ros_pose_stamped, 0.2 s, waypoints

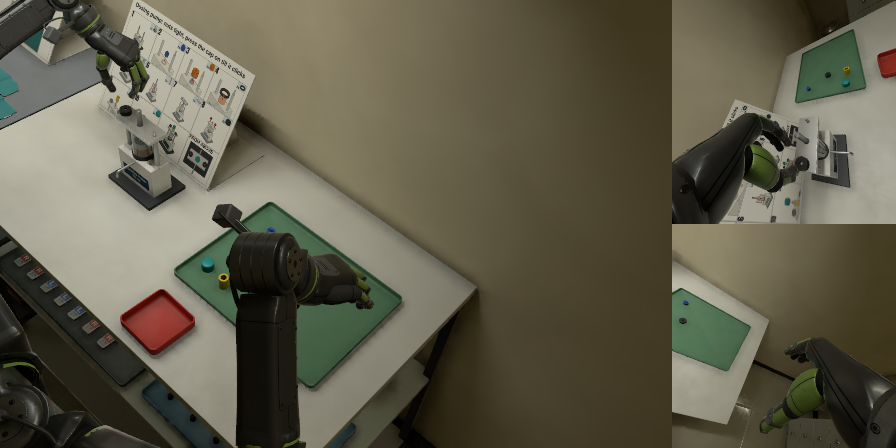R 418 -324 1227, 0 0 -100, 100 0 0, 96, tips 15 -12 123, 21 106 124, 4 106 125, -13 107 122, -28 104 102. L 541 449 1053, 1 0 -100, -66 75 -1, 30, tips 15 -24 124, 24 -69 125, 6 -69 125, -10 -40 66, -22 -39 60. Base. Camera 9 -709 2017, 50 46 -74, 75 -65 11
right_pose: {position: {x: 0.4180, y: -0.3240, z: 1.2274}, orientation: {x: -0.707, y: -0.707, z: 0.000, w: 0.001}}
right_gripper: {position: 0.0960}
right_thumb: {thumb_x: 0.0150, thumb_y: -0.0120, thumb_z: 0.1231}
right_index: {index_x: 0.0211, index_y: 0.1056, index_z: 0.1242}
right_middle: {middle_x: 0.0040, middle_y: 0.1063, middle_z: 0.1253}
right_ring: {ring_x: -0.0125, ring_y: 0.1067, ring_z: 0.1216}
right_little: {little_x: -0.0281, little_y: 0.1044, little_z: 0.1022}
left_pose: {position: {x: 0.5410, y: 0.4491, z: 1.0526}, orientation: {x: -0.355, y: 0.935, z: -0.002, w: 0.003}}
left_gripper: {position: 0.0300}
left_thumb: {thumb_x: 0.0154, thumb_y: -0.0242, thumb_z: 0.1241}
left_index: {index_x: 0.0238, index_y: -0.0690, index_z: 0.1252}
left_middle: {middle_x: 0.0061, middle_y: -0.0694, middle_z: 0.1253}
left_ring: {ring_x: -0.0095, ring_y: -0.0402, ring_z: 0.0661}
left_little: {little_x: -0.0215, little_y: -0.0394, little_z: 0.0596}
base: {forward: 0.0000, left: 0.0000, turn_left: 0.000}

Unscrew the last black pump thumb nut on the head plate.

right_pose: {position: {x: 0.4182, y: -0.3238, z: 1.2273}, orientation: {x: -0.707, y: -0.707, z: 0.000, w: 0.001}}
left_pose: {position: {x: 0.5407, y: 0.4502, z: 1.0404}, orientation: {x: -0.355, y: 0.935, z: -0.002, w: 0.002}}
left_gripper: {position: 0.0297}
left_thumb: {thumb_x: 0.0156, thumb_y: -0.0243, thumb_z: 0.1242}
left_middle: {middle_x: 0.0061, middle_y: -0.0698, middle_z: 0.1253}
left_ring: {ring_x: -0.0096, ring_y: -0.0403, ring_z: 0.0655}
left_little: {little_x: -0.0214, little_y: -0.0393, little_z: 0.0596}
base: {forward: 0.0001, left: 0.0001, turn_left: 0.001}
